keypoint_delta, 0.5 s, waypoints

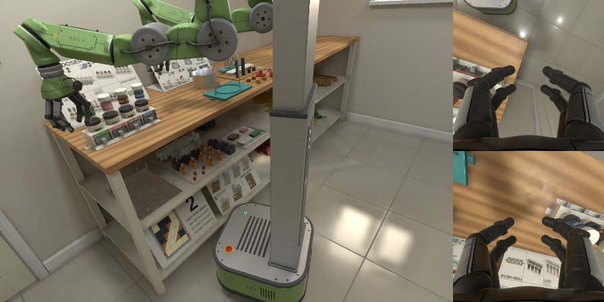R -326 283 1180, 0 100 0, -38 0 -93, 45, tips 19 -31 147, 18 30 146, -18 31 147, -18 -31 147. L -507 314 735, 0 100 0, -37 0 -93, 45, tips 19 30 146, 18 -30 147, -18 -30 146, -18 31 146. Base. Camera 1333, -5 53 85, 100 9 0

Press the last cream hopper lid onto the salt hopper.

done
